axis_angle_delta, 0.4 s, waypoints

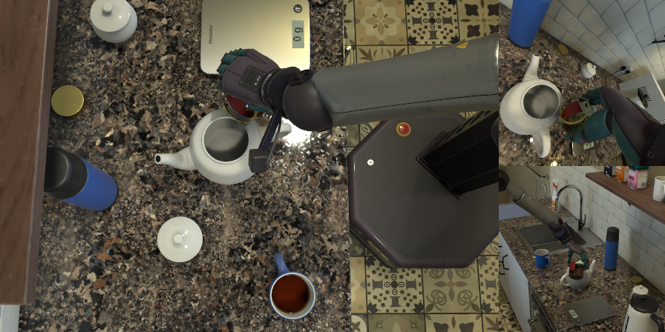R 379 -423 172, -19 -1 -98, 25 -97 -4, 68, tips 19 11 127, 25 93 127, 1 94 131, -13 107 122, -28 104 102. Camera 568 -226 1022, -12 -13 -98, -71 70 -1

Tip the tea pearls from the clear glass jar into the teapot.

position: 0.0 0.0 0.1; rotation: -0.46 0.88 0.09 0.1; gripper: 5.3; thumb: 0.1 3.3 -0.4; index: 0.0 -1.6 0.1; middle: 0.0 -1.2 0.0; ring: 0.0 0.0 0.0
